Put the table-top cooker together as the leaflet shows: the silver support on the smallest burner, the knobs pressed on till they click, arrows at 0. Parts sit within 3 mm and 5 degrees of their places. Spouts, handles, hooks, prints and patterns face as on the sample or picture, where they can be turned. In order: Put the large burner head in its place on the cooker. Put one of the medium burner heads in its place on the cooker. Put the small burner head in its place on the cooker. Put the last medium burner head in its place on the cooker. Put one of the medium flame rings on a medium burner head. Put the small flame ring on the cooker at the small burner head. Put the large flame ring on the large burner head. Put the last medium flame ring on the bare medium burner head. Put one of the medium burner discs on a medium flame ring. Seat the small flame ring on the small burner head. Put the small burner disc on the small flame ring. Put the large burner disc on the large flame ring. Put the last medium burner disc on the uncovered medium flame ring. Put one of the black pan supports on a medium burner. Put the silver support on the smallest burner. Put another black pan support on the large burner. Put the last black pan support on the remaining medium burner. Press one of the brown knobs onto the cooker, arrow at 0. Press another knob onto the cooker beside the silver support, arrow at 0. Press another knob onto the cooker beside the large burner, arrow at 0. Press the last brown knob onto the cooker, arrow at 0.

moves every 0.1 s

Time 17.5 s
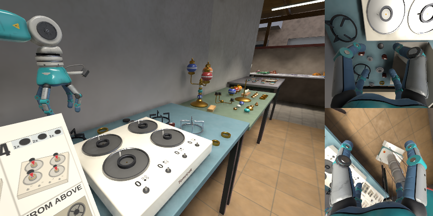C519 R583506282500600500455500410126t500427623i572500623m500572623r428500623e633445232 L421538347500600500600500507077t500547624i543500623m500457623r457500623e385479287 E510519

R517501481500467500500e512505477 L466526469501494500500t500498500i498500500m500501500r501500500
R517501481500468500500 L470526466500494500500t500498500i499500500m500501500r501500500
R516501481500468499500 L472525464500494500500t500498500i506500501m500494501r494500501
R516501481500468499500 L472525463500494500500
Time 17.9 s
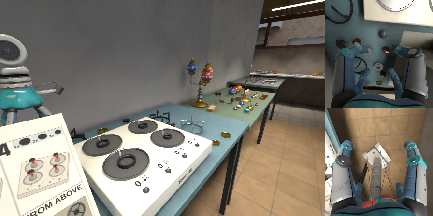C519 R590507274500600500503500400126t500427623i572500623m500572623r428500623e638447221 L408550332500600501599500516071t500543623i541500623m500459623r459500623e371480274 E510519

R516501481500468500500 L471525462499494500500
R516501481500467500500 L472525462499494500500
R517501481500467499500 L472525463500494500500
R517501481500468499500 L472526463500494500500
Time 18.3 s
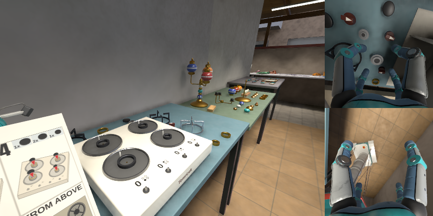C519 R598507266500600500550500414126t500427623i572500623m500572623r428500623e642449210 L395562316500600500597500525071t500542623i542500623m500458623r458500623e362478261 E510519

R516501482500468500500 L473528464500494500500
R515501483500470500500 L475529467500494500500
R509500489500481500500 L481530474500495500500
L488529483500496500500
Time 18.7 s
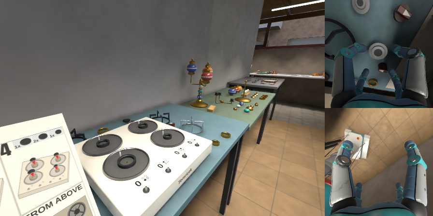C519 R603508260500600500577501436126t500427623i572500623m500572623r428500623e643451200 L386575303500600500594500533071t500542623i542500623m500458623r458500623e358477253 E510519

L493518492
L498505498
hold
hold
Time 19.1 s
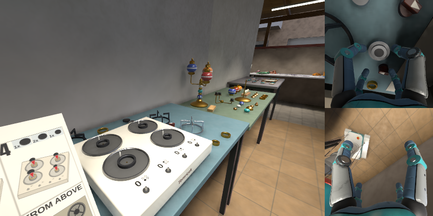C519 R603508260500600500577500436126t500427623i572500623m500572623r428500623e643451200 L385578302500600500594500534071t500542623i542500623m500458623r458500623e358479252 E510519

L500499500
hold
R500498500
L500498500
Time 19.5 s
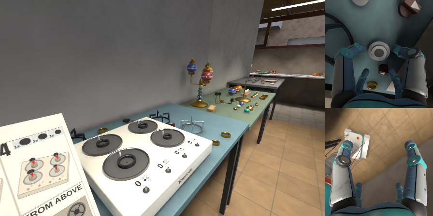C519 R603508260500600500577500436126t500427623i572500623m500572623r428500623e643451200 L385578302500600500594500534071t500542623i542500623m500458623r458500623e358479252 E510519

R500498499
hold
hold
L501505501
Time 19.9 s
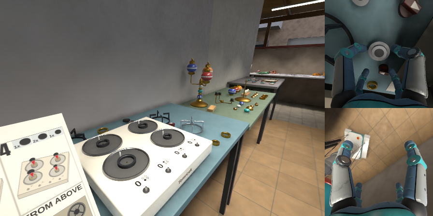C519 R603508260500600500577500436126t500427623i572500623m500572623r428500623e643451200 L385578302500600500594500534071t500542623i542500623m500458623r458500623e358479252 E510519

L502513502
L501518501
L500519500i499500500m500501500r501500500e504511508
L500516499t500493499i490500498m500510498r510500498e503510505
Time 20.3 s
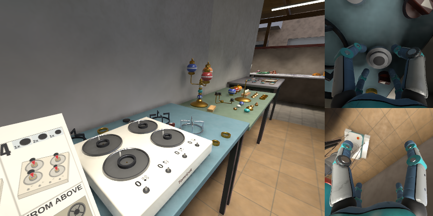C519 R603508260500600500577500436126t500427623i572500623m500572623r428500623e643451200 L385587303500600500594500534070t500542623i542500623m500458623r458500623e360484255 E510519

L500510500t500497500i498500500m500502500r502500500e502508503
L500505498t500491499i487500498m500513498r513500498
L500500500t500502501i503500501m500497501r497500501
Lt500503500
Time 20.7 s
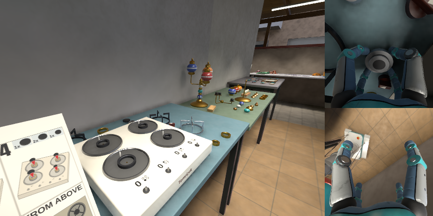C519 R603508260500600500577500436126t500427623i572500623m500572623r428500623e643451200 L385589303500600500594500534059t500537623i536500623m500464623r464500623e360486256 E510519

Lt500494499i492500499m500508499r508500499
Lt500477493i469500489m500531489r531500489
Lt500466485i455500474m500546474r546500474
Lt500466482i454500469m500546469r546500469
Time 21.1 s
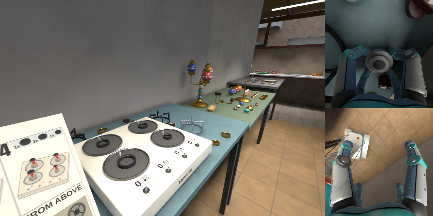C519 R603508260500600500577500436126t500427623i572500623m500572623r428500623e643451200 L385589303500600500594500534051t500533622i532500622m500468622r468500623e360486256 E510519

hold
hold
hold
hold
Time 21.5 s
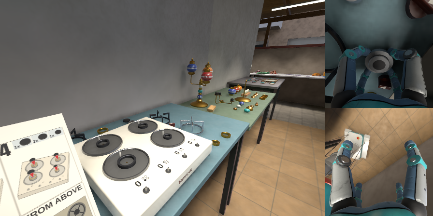C519 R603508260500600500577500436126t500427623i572500623m500572623r428500623e643451200 L385589303500600500594500534050t500532622i532500622m500468622r468500622e360487256 E510519

L500497499
hold
hold
hold
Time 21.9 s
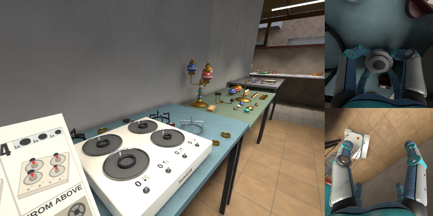C519 R603508260500600500577500436126t500427623i572500623m500572623r428500623e643451200 L385589303500600500594500534050t500532622i532500622m500468622r468500622e360486256 E510519

L500483500
L501467501
L507458508500501500500
L514458517500502500500
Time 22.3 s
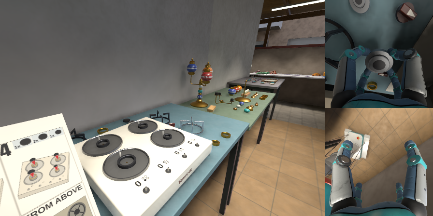C519 R603508260500600500577500436126t500427623i572500623m500572623r428500623e643451200 L387575305500600500594500533050t500532622i532500622m500468622r468500622e359479254 E510519

L521467528500503500500
L526478535500503500500
L530486539500503500500
L531489540500504500500
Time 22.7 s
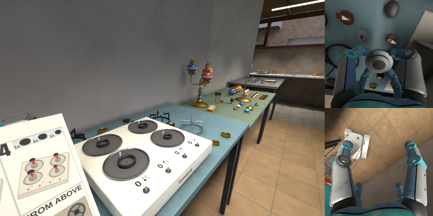C519 R603508260500600500577500436126t500427623i572500623m500572623r428500623e643451200 L399567321500600500596500529050t500532622i532500622m500468622r468500622e364482263 E510519

L531490540500504500500
L531491539500503500500
L532492538500503500500
L534492537501503500500
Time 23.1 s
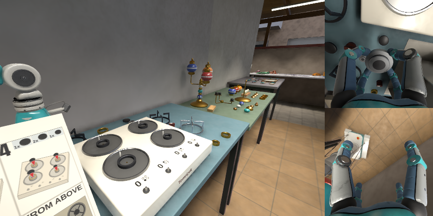C519 R603508260500600500577500436126t500427623i572500623m500572623r428500623e643451199 L413563338500600500597500524050t500532622i532500622m500468622r468500622e375489277 E510519

L537493534501503500500
L541494529500503500500
L545495521500503500500
L548496513501504500500
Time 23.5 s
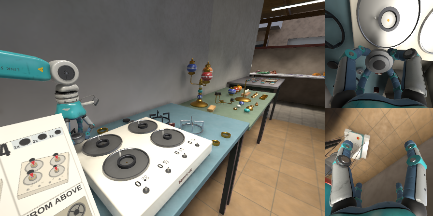C519 R603508260500600500577500436126t500427623i572500623m500572623r428500623e643451199 L432562350500600499598500519050t500532622i532500622m500468622r468500622e391493289 E510519

L549497503501504500500
L549497494501503500500
L549497486501503500500
L548498481500503500500
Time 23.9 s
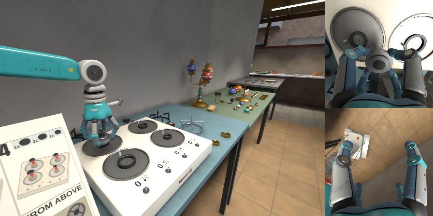C519 R603508260500600500577500436126t500427623i572500623m500572623r428500623e643451199 L454561347500600500599500514050t500532622i532500622m500468622r468500622e403494295 E510519

L546499478500503500500
L544501476500503499500
L537506479500503499500
L527510484500502500500
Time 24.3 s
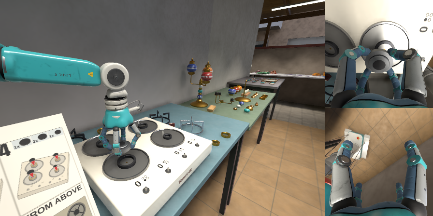C519 R603508260500600500577500436126t500427623i572500623m500572623r428500623e643451200 L471564338500600500600500510050t500532622i532500622m500468622r468500622e411497297 E510519

L514507491
L504501497
hold
L500498499
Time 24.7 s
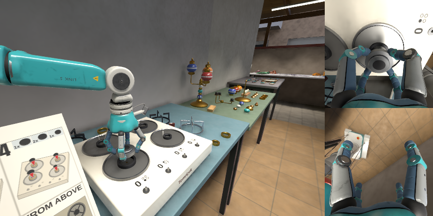C519 R603508260500600500577500436126t500427623i572500623m500572623r428500623e643451200 L474565337500600500600500509050t500532622i532500622m500468622r468500622e414498298 E510519

L500498499
hold
hold
L499499499
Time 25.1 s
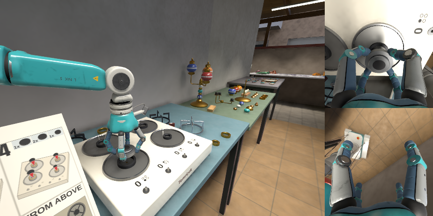C519 R603508260500600500577500436126t500427623i572500623m500572623r428500623e643451199 L474565336500600500600500509050t500532622i532500622m500468622r468500622e414498298 E510519

hold
L500498499
hold
hold
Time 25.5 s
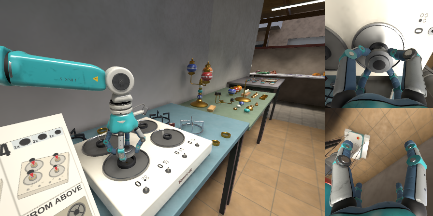C519 R603508260500600500577500436126t500427623i572500623m500572623r428500623e643451199 L473566336500600500600500509050t500532622i532500622m500468622r468500622e414499297 E510519

L500504500
L500509500
L499510499
L499507499
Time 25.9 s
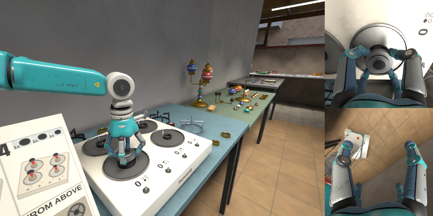C519 R603508260500600500577500436126t500427623i572500623m500572623r428500623e643451199 L473570337500600500600500509050t500532622i532500622m500468622r468500622e415500297 E510519

L500505499
L500504500
L500503500
L500503499
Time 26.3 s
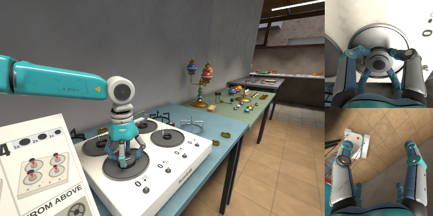C519 R603508260500600500577500436126t500427623i572500623m500572623r428500623e643451199 L473572337500600500600500509050t500532622i532500622m500468622r468500622e415502297 E510519

hold
hold
hold
Lt500474489i463499481m500537480r537499480
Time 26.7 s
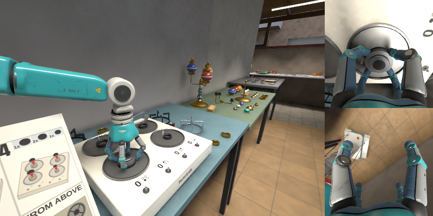C519 R603508260500600500577500436126t500427623i572500623m500572623r428500623e643451200 L473573337500600500600500509050t500532622i532500622m500468622r468500622e415502297 E510519

Lt500491497i486500496m500514496r514500496
Lt500501500i501500500m500499500r499500500
Lt500502500i502500500m500498500r498500500
L500499499t500503500i502500500m500497500r498500500
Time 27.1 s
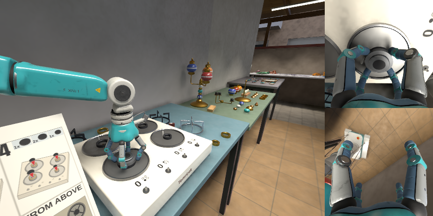C519 R603508260500600500577500436126t500427623i572500623m500572623r428500623e643451200 L473573337500600500600500509056t500535622i535500623m500466623r465500623e415502297 E510519

Lr498500500
Li501500500r499500500
Lt500499500
L500496500t500503500i505500500m500495500r495500500
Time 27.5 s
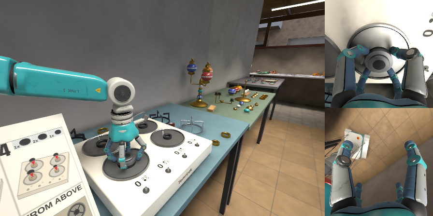C519 R603508260500600500577500436126t500427623i572500623m500572623r428500623e643451200 L473573337500600500600500509059t500536622i536500623m500464623r464500623e415502297 E510519

L499483500t500504500i505500500
L496469502t500501501i499500500m500501500r501500500
L481471510t500494500i491500499m500510499r510500499
L464482518t500498500i498500500m500502500r502500500
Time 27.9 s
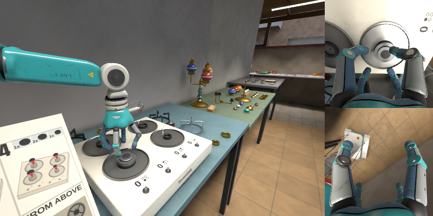C519 R603508260500600500577500436126t500427623i572500623m500572623r428500623e643451200 L467563340500600500600500509056t500536623i534500622m500466622r466500622e411497297 E510519

L456491523500499500500t500492499i489500498m500511498r511500498
L453497524t500501501i503500501m500496501r497500501
L452500520500499500500t500502501m500496501
L451501516
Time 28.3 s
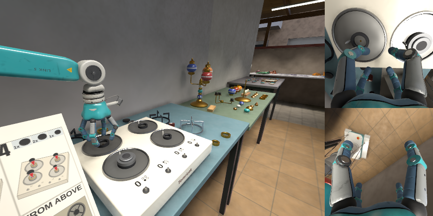C519 R603508260500600500577500436126t500427623i572500623m500572623r428500623e643451200 L447562349500600500599500511057t500536623i535500623m500465623r465500623e403494295 E510519

L449502508500499500500
L449502500
L450503489500499500500
L453502480
